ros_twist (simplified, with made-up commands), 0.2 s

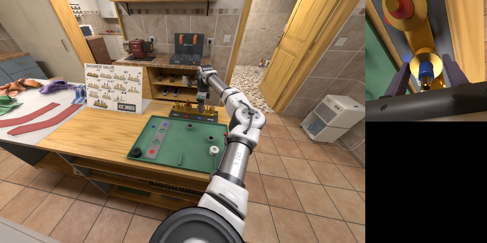R 900 69 930, 1 -1 -100, 100 -3 1, 58. Base. Camera 251 21 1381, 72 19 -67, 25 -97 0

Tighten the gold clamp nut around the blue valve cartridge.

twist: {linear: {x: 0.000, y: 0.000, z: 0.000}, angular: {x: 0.00, y: 0.03, z: 2.09}}
gripper: {position: 0.058}
cmd_vel: {linear: {x: 0.000, y: 0.000}, angular: {z: 0.00}}
